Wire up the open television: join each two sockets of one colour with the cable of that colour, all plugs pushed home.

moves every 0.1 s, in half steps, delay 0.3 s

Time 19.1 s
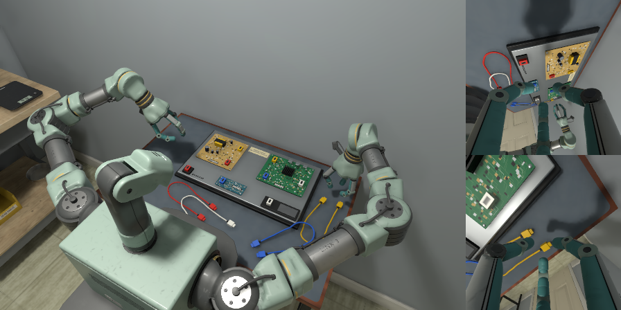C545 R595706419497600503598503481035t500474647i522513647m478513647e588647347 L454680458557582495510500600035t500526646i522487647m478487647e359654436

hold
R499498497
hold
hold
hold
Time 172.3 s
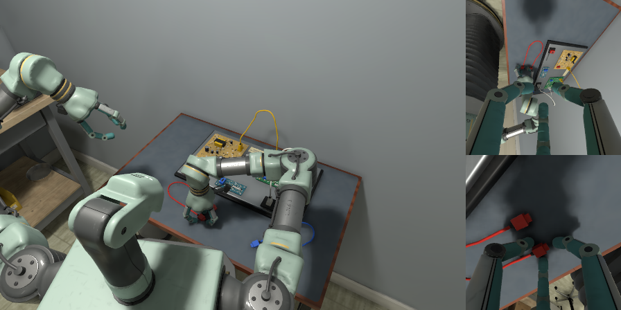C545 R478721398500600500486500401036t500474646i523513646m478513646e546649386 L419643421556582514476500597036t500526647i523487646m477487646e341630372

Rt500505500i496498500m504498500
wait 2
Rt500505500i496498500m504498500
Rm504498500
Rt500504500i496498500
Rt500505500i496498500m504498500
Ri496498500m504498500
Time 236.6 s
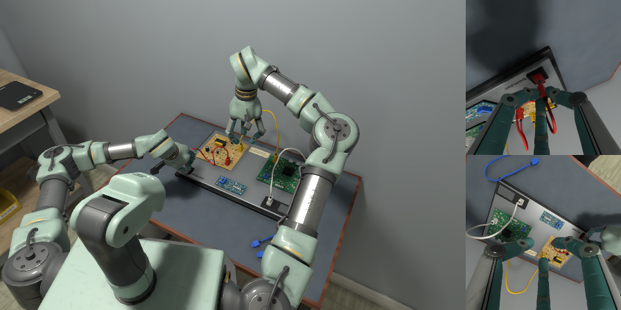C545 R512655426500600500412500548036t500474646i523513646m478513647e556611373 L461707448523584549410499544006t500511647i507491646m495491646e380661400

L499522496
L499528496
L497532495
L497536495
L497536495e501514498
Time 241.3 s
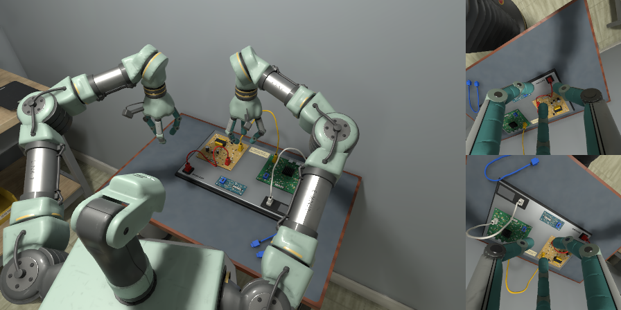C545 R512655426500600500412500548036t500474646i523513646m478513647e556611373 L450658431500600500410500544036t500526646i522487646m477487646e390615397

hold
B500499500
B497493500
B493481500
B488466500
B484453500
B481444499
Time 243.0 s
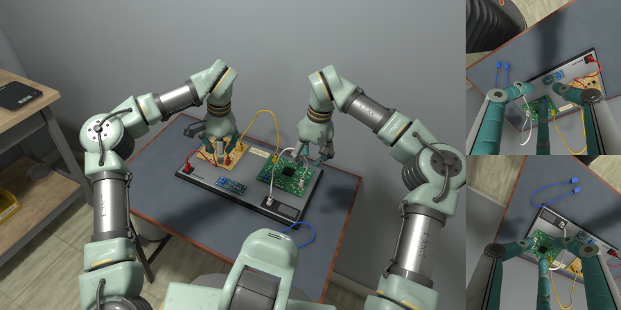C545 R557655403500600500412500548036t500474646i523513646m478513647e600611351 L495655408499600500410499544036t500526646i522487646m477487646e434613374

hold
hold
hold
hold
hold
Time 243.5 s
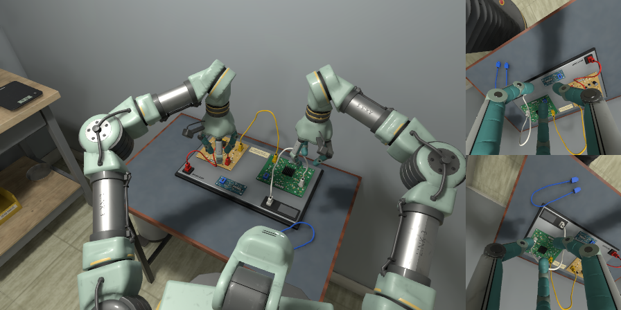C545 R556655403501600500412501548036t500474646i523513646m478513647e601611350 L493656409500600499410500544036t500526646i522487646m477487646e435613374

hold
hold
hold
hold
R504496493501494503500 L505504491500506500500
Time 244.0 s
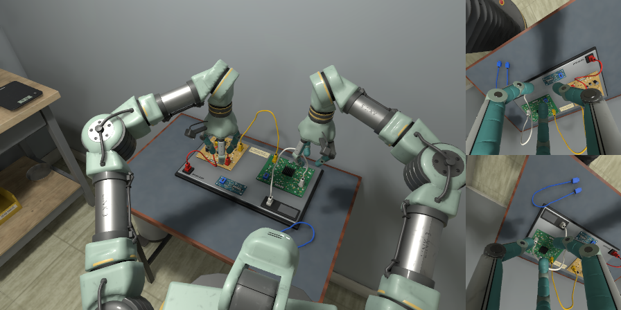C545 R557655403500600500412500548036t500474646i523513646m478513647e601611350 L494656408500600500410500544036t500526646i522487646m477487646e435613374

R507494492503488503500 L509510484500512500500
R513490485506476508500 L517524474500524500500
R521488479509466511500 L525536462500536500500
R530484472514452515500 L536550446500552500500
R536482465517440518500 L544562434500564500500
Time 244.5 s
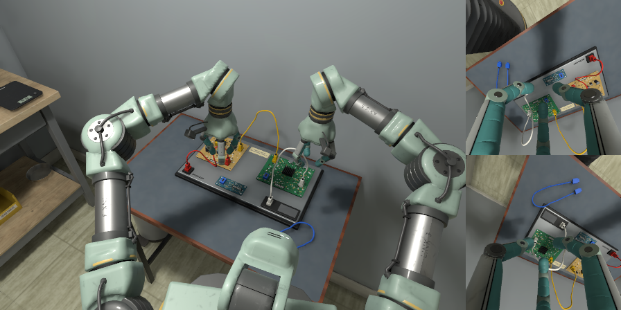C545 R557655403500600500412500547036t500474646i523513646m478513647e602611350 L495656408500600500411500545036t500526646i522487646m477487646e435614374

R542478461521430519500 L551572426500572500500
R544476460524426518500 L555578421501578498500
R545476458528424517500 L558580418501580498500
R545476458530424518500 L558582418499582497500
R545476458532426517500 L556582417498582499500
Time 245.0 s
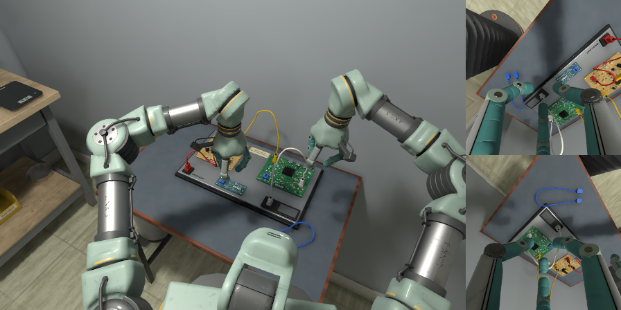C545 R562653398489599507402488517036t500474646i523513646m478513647e614613343 L501666399499600500431499572036t500526646i522487646m477487646e436619377

R545476458535426515500 L553582418498582499500
R545476458538426512500 L552584422500582500500
R545476458541428511500 L546588427501578498500
R542476459543430510500 L538594439501572498500
R540476460544434508500 L531596449501562498500
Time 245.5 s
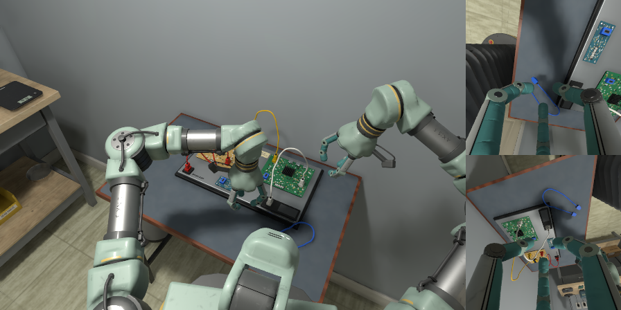C545 R571648391472594517409479465036t500474646i523513646m478513647e629619331 L512682384500600500477500597036t500526646i522487646m477487646e443628380

R534480465540442506500 L520592464500550500500
R531482470534452505500 L512584476500536500500
R522486478527464502500 L504566487500524500500
R514488483520474502500 L502550494
R506492489 L499530497
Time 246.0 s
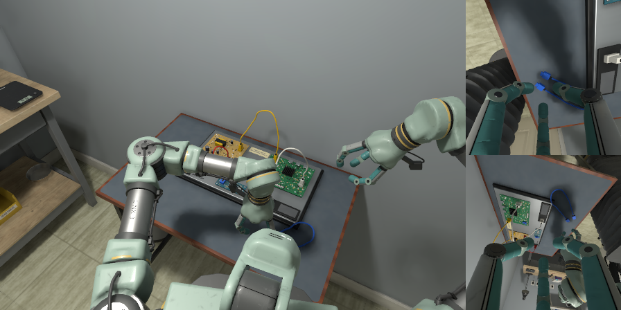C545 R579644384456586526435490424036t500474646i523513646m478513647e640626318 L520700372500600500523500597036t500526646i522487646m477487646e451638382

R502496494506492500500
hold
hold
hold
hold
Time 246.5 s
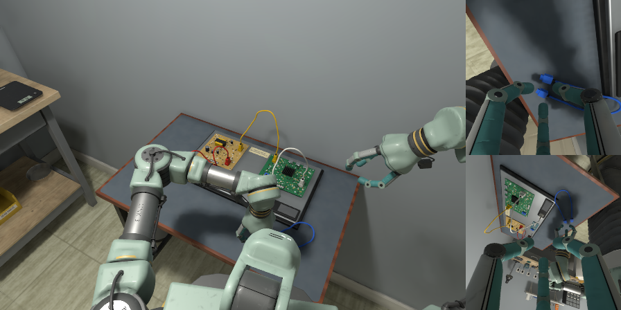C545 R582643381450582528450499414036t500474646i523513646m478513647e643628312 L521710371500600500533500594036t500526646i522487646m477487646e452644383

hold
R497496497
R494496498 L496498499
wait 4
L499502491
L502510486
L508522475
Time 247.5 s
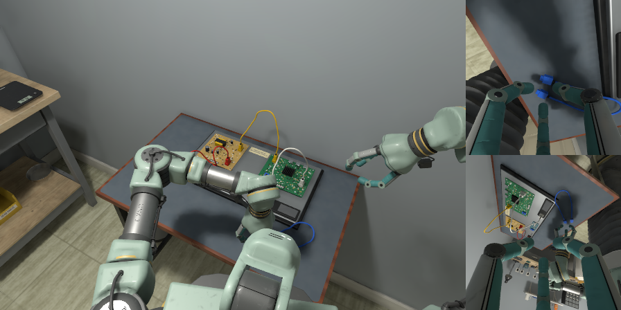C545 R582643381450582528450500413036t500474646i523513646m478513647e643628313 L521710371500600500533500594036t500526646i522487646m477487646e452644383

L513534466
L513544464
L513548466
L508544475
L504534487500498500500
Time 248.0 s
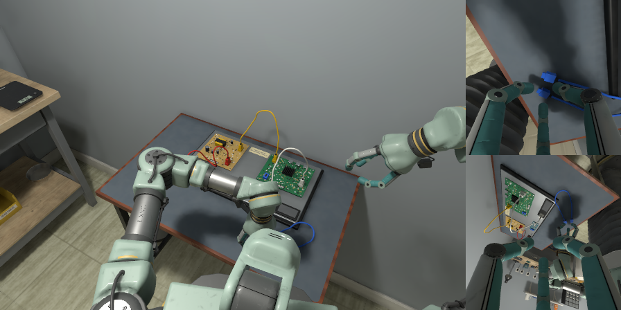C545 R582643381450582528450500413036t500474646i523513646m478513647e643628313 L522714368500600500533500594036t500526646i522487646m477487646e454646383

L500522494
hold
hold
hold
Lt500496500i497502500m503502500
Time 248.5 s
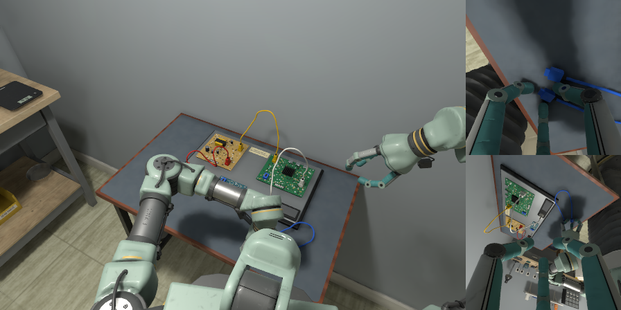C545 R582643381450582528450500413036t500474646i523513646m478513647e643628313 L524721364500600500533500595036t500526646i522487646m477487646e457652383

hold
Lt500495500
L497500497t500495500i497502500m503502500
Li497502500m503502500
Lt500495500i497502500m503502500
Lt500495500i497502500m503502500
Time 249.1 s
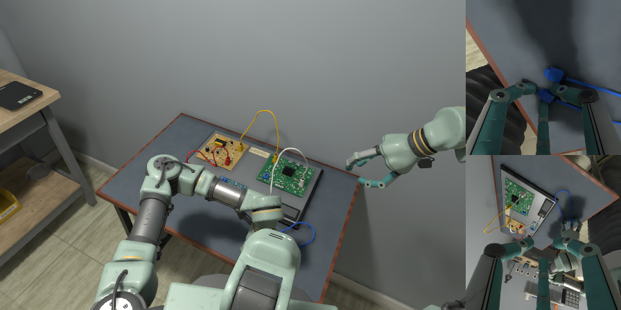C545 R582643381450582528450500413036t500474646i523513646m478513647e643628313 L524721365500600500532500595029t500522646i520489646m480488646e457653383

Lt500495500i497502500m503502500
Lt500500499i497502500m499500500
L497500497t500501499i496502500
Lt500499500i500499500m500501500
Lt500494498i497502498m505503498
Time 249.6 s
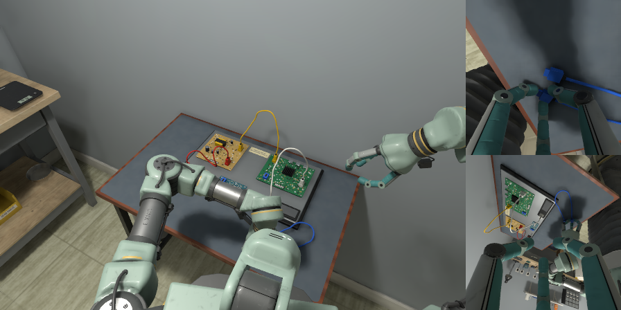C545 R582643381450582528450500413036t500474646i523513646m478513647e643628313 L524721365500600500532500595021t500517647i516491646m483490647e457653383

Lt500490497i492504496m510506496
Lt500489496i488507494m514508494
hold
Lt500491496i490505495m512508494
hold
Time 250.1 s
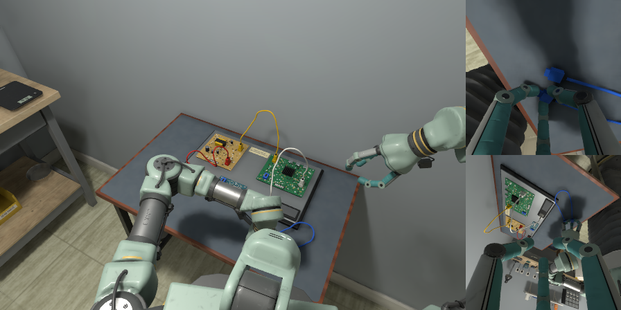C545 R582643381450582528450500413036t500474646i523513646m478513647e643628313 L524721364500600500532500595018t500515646i514492646m483490646e457653383

Li493503496
hold
hold
Lt500490495i494503497m510509494
hold
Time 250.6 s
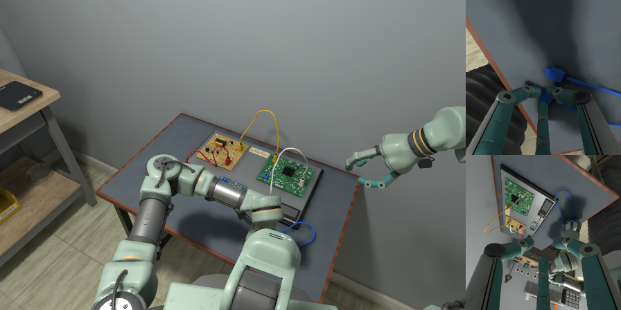C545 R582643381450582528450500413036t500474646i523513646m478513647e643628313 L524721364500600500532500595014t500515647i511494645m485490646e457653383

Li496502498m509510494
L499490497
L499478497
L498454499
L498430499i496502499m509511494
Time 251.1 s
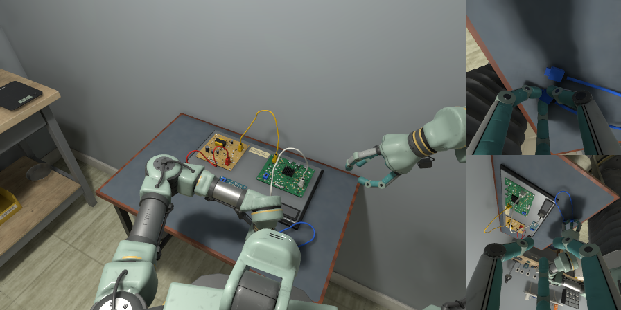C545 R582643381450582528450500413036t500474646i523513646m478513647e643628313 L524721364500600500532500595014t500515646i510494644m485490646e457653383

L496404501499502496500
L496382501
L493364502499504491500
L492352504498506487500
L491348503497508482500i497501499m508512494e457430490
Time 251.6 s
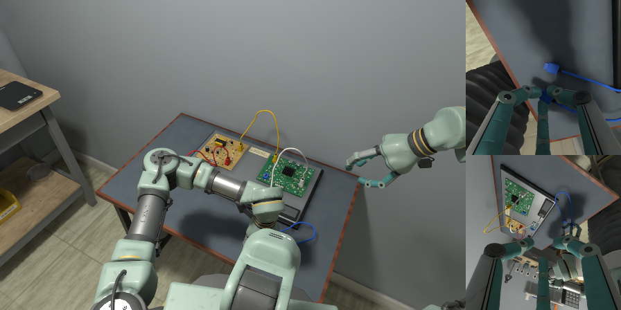C545 R582643381450582528450500413036t500474646i523513646m478513647e643628313 L524711365500600500533500595013t500515646i510494644m485490646e457647383

L491346503497510478500e449434488
L490346505498510474500
L492344506498512472500t500489494i499501499
L490344505498512472500
L490346505498512472500
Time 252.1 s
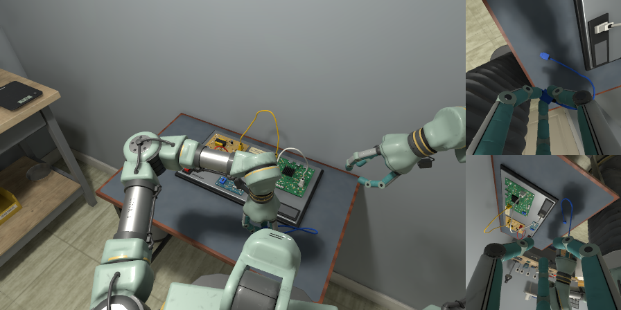C545 R582643381450582528450500413036t500474646i523513646m478513647e643628313 L523683366510599498537498593013t500515647i509494644m485491646e450632382

L490346505498512472500
L490346505498512472500i500501500
L490346505501512471500
R492498498 L490346505501510471500
R484498499501504503500 L486348510501510471500
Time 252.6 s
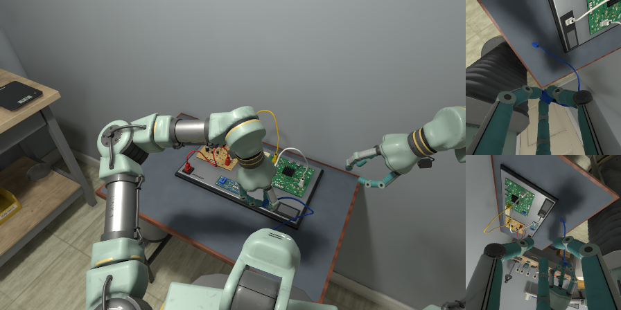C545 R582643381450582528450500413036t500474646i523513646m478513647e643628313 L523654367528596496543492590014t500515646i510494644m484491646e441620378

R473498500503506505500 L482352517501510471500
R458498501506510506500 L476358528501510471500
R444498503508514509500 L468364540503510471500
R431500505509520511500 L459370556503510471500
R420500506510522514500 L451376568503510471500
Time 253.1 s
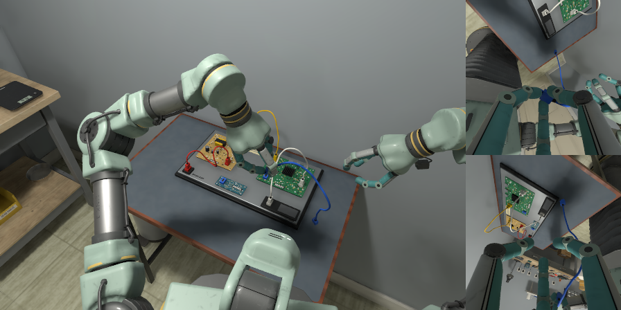C545 R580643382450581530449500414036t500474646i523513646m478513647e643629313 L521625369545589494547483587014t500515646i510494644m484491646e435610373

R414500506512524514500 L447384575503510471500
R412502506512522514500 L446392577503510471500
R420500506512520514500 L450406572504508474500
R431500505510518514500 L457418562505506478500
R447498502507514511500 L467438546503504484500
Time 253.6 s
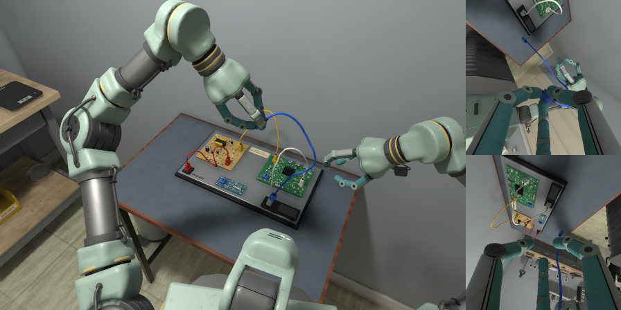C545 R567643383449575541438501422036t500474646i523513646m478513647e642631316 L514601381560580491548473583014t500515646i510494644m484491646e431602368

R460498500506510508500 L475454532504502489500
L486472519502502492500
hold
R494498498
hold
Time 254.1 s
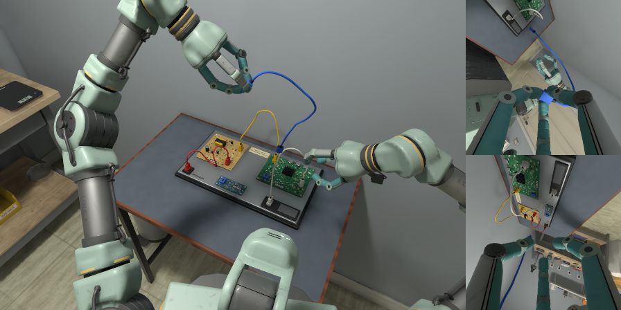C545 R555643385448569551430500429036t500474646i523513646m478513647e640631321 L507588392569572490547466581014t500515646i510494644m484491646e432597364

hold
hold
L497498495
Lt499489494m510512493
R499498497t500497500i499499500m501499500
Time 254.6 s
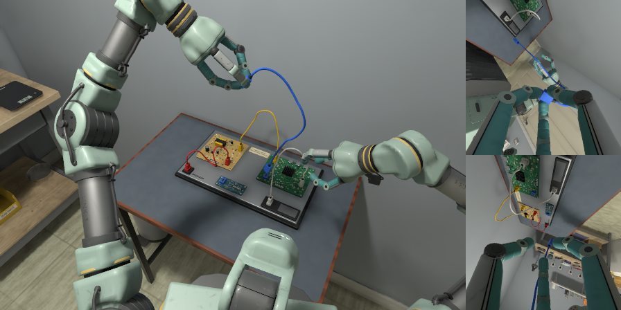C545 R554643385448568552430500429036t500474646i523513646m478513647e640632321 L507587393570571490547465581014t500515646i510494644m484491646e432596364

Rt500492501i488493502m513492501
Rt500493500
Ri486492500m513492499
Ri491495498
hold
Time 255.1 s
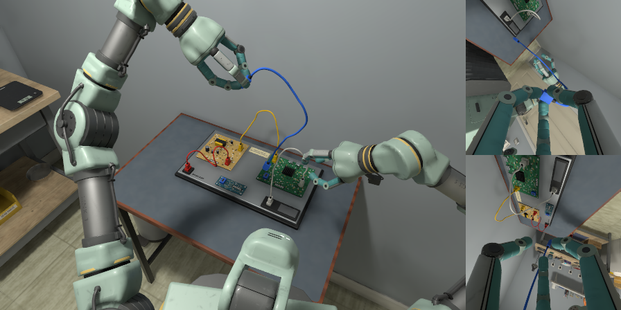C545 R554643385448568552430500429032t500469647i519511648m483510648e640632321 L507587393570571490547465581014t500515646i510494644m484491646e432596364

hold
hold
hold
Rm501500500
hold
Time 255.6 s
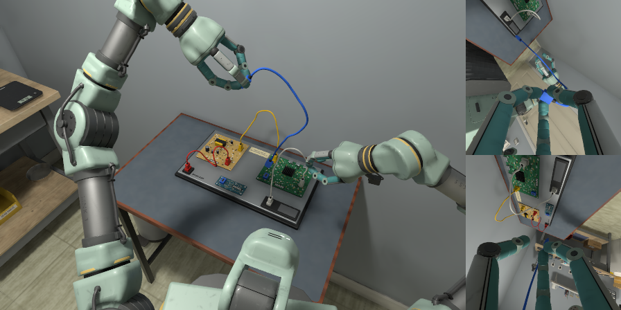C545 R554643385448568552430500429018t500466646i508504647m492504647e640632321 L507587393570571490547465581014t500515646i510494644m484491646e432596364

hold
hold
hold
hold
hold
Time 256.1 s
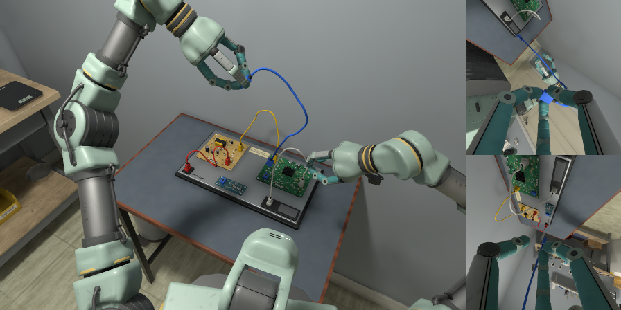C545 R554643385448568552430500429018t500467646i508504647m493504647e640632321 L507587393570571490547465581014t500515646i510494644m484491646e432596364

hold
hold
hold
hold
hold
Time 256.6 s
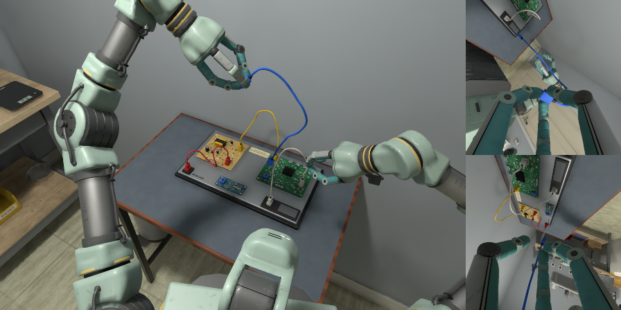C545 R554643385448568552430500429018t500467646i508504647m493504647e640632321 L507587393570571490547465581014t500515646i510494644m484491646e432596364

hold
R491500501500498500500
R481502509500494500500
R463506518500486500500e478502535
R445510527502480501500e471500545
R428514536502474501500e459508563
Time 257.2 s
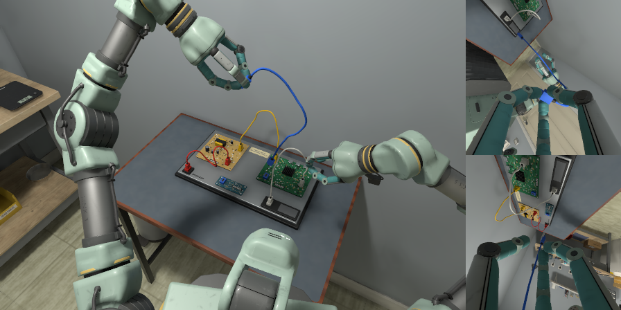C545 R554643385448568551430500429018t500467646i508504647m493504647e640632321 L507587393570571490547465581014t500515646i510494644m484491646e432596364

R418518541502470501500e453510569
R418520541502472501500e450516570
R425524537502476501500
R440526531502484501500
R450528524
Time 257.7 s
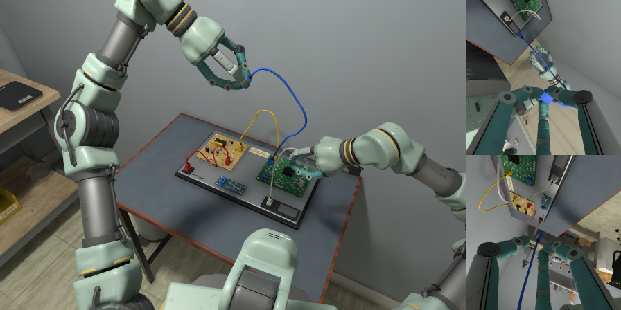C545 R543646391441568544441500419018t500467646i508504647m493504647e634632330 L507587393570571490547465581014t500515646i510494644m484491646e432596364

R462528520
R470524514
R478518510
R486514506
R491508503
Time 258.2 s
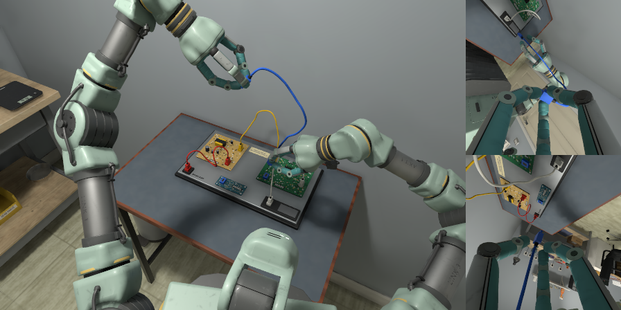C545 R532652397437567538449501414018t500467646i508504647m493504647e626635340 L507587393570571490547465581014t500515646i510494644m484491646e432596364

hold
hold
hold
hold
hold
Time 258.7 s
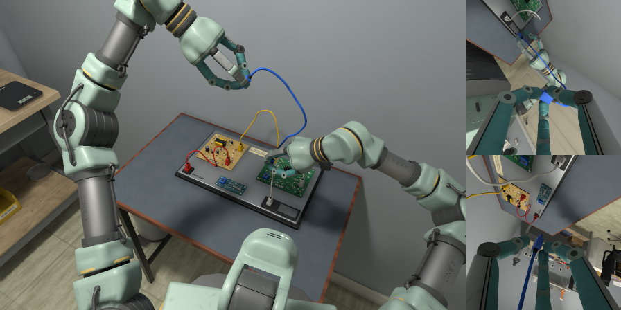C545 R530654398437567539449501414018t500467646i508504647m493504647e624636342 L507587393570571490547465581014t500515646i510494644m484491646e432596364

hold
R501496496 Lt499489495i501502501m510511493
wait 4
R498498499501502498500
R497500501501504496500
R495500503499506496500
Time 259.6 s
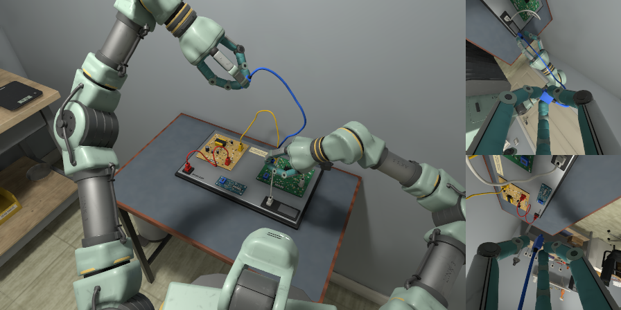C545 R530654398437567539449501414018t500467646i508504647m493504647e625636342 L507587393570571490547465581014t500516646i510495645m485491646e432596364

R495500503499508496500
R496500501
hold
hold
hold
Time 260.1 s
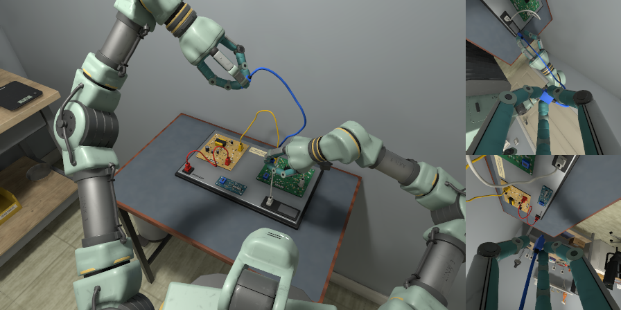C545 R530654399439568540446502416018t500467646i508504647m493504647e624635342 L507587393570571490547465581014t500516646i510495645m485491646e432596364

hold
hold
hold
Rt500505500i496498497m504498497
Rt500520501
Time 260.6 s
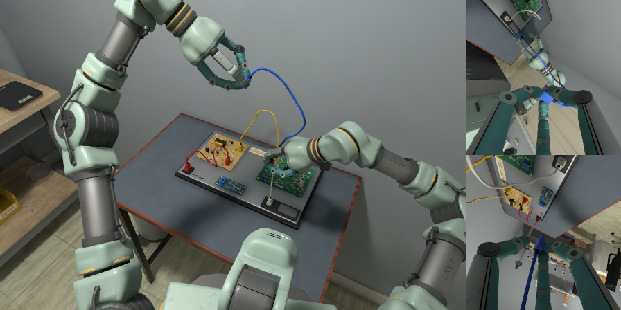C545 R529655399440569541445502416018t500467646i508504647m493504647e623635343 L507587393570571490547465581014t500516646i510495645m485491646e432596364

Rt500522501
Rt500523498
Rt500526493
Rt500531487i495495497m504495497
Rt500534482i492490494m507490495
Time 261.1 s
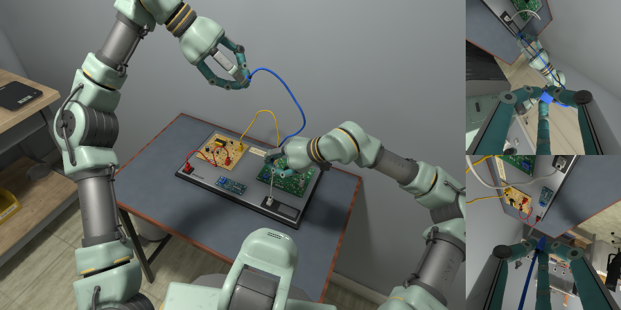C545 R529655399440569541445502416007t500481649i507504646m494504645e623635343 L507587393570571490547465581014t500516646i510495645m485491646e432596364

Rt500537474i490482491m509482492
Rt500538467i488474487m511475488
Rt500536467i488470485m512470485
Rt500535468i487470483m513470483
hold
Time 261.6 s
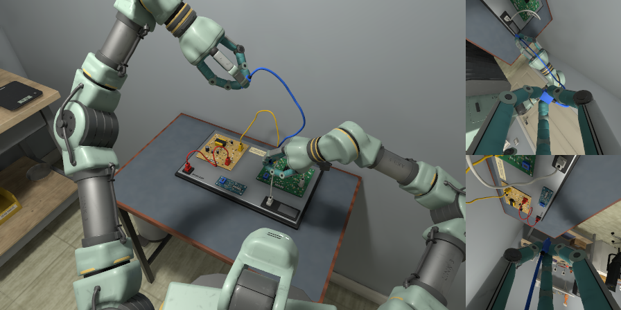C545 R529655399440569541445502416007t500491649i506511647m494511647e623635343 L507587393570571490547465581014t500516646i510495645m485491646e432596364

hold
hold
R501490496501498498500 L499506497
R504480493499496496500 L497518497501500498500
R510464488498494493500 L495536496499500497500
R515448486497492491500 L493556496499500496500
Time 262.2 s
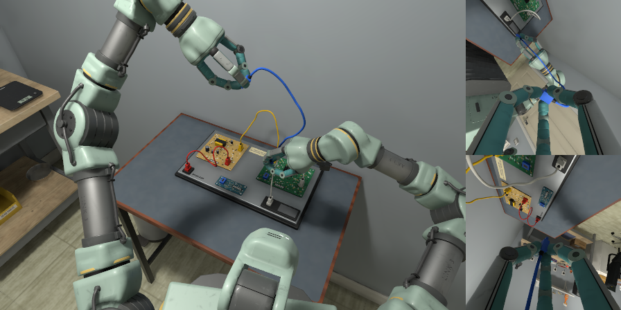C545 R529655399440569541445502416006t500489647i506509646m494508646e623635343 L507587393570571490547465581014t500516646i510495645m485491646e432596364

R521430481496488486500 L489578494498500493500t499488494i501500500m509512494
R526414479495484484500 L487596494499500491500
R531402474491482481500 L485610495499500491500e444614532
R532396472492480479500 L487618494499500491500e443618526
R530390472492480479500 L492622493499500491500
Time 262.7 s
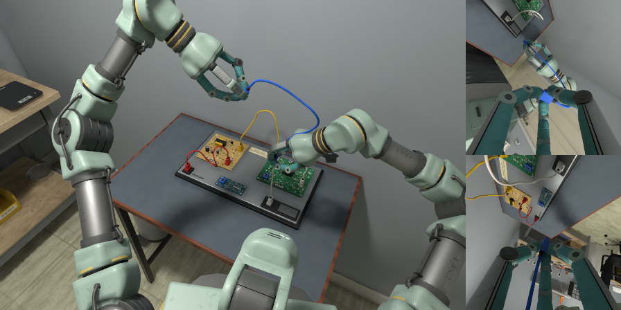C545 R532647397442573537449504414006t500489647i506509646m494508646e623630342 L506596393571569490547464581014t500516646i510495644m485491646e427603367

R524388472492478479500 L501622492499500491500
R515386473491478481500 L510622488499500491500
R506386475490478480500 L519620487499500491500
R495386477490478480500 L529620488499500491500
R488386477490478480500 L535618488499500491500
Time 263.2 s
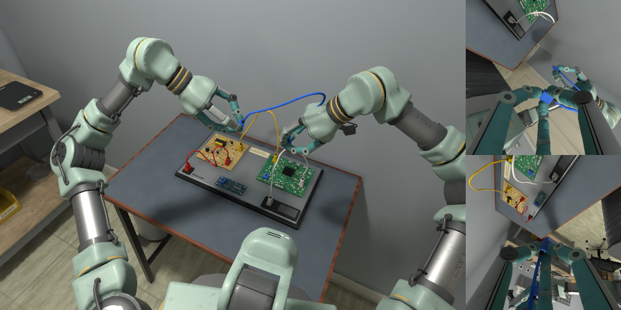C545 R538630393448581527460505408006t500489647i506509646m494508646e619614339 L504616392575565489544462581014t500515646i510494644m485491646e416625371

R482388477491478482500 L540616487
R479392479491478482500 L540610486498502493500
R479402481492482485500 L538596487500500494500
R482416484493484487500 L533582488500500494500
R486436485497488491500 L526562491
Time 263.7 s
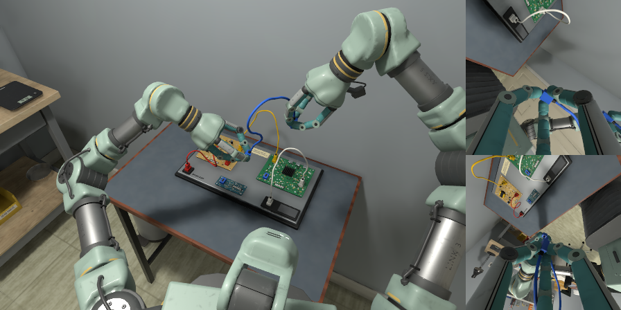C545 R538609389456589514475503403005t500489647i506509646m494508646e605595337 L510639391579561489542460582014t500515646i510494644m485491646e411643372

R491454489497490495500 L519544493499500496500
R496472492 L512526495
hold
L503502497500500500500
hold
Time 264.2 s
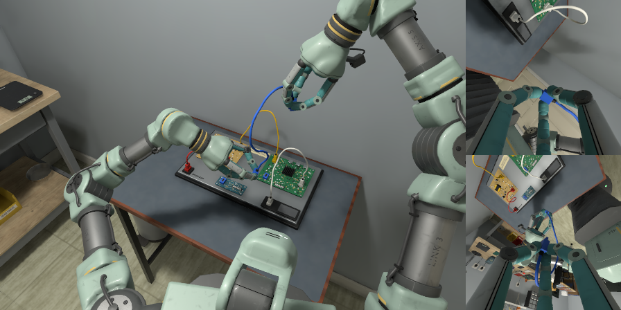C545 R534593386462592506486500401005t500489647i506509646m494508646e587581334 L516656389581558489541459582014t500515646i510494644m485491646e412655372

hold
hold
L501498496
R502500494
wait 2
R502500494
